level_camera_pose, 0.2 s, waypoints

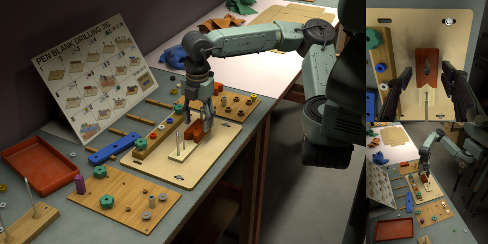R 22 747 1112, 0 100 0, 86 0 -51, 59. Base. Camera 1668, -2 56 83, 100 3 0
R506687528500600500586500449059 B500500500

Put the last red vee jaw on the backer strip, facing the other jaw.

R506675531500600500589500454059
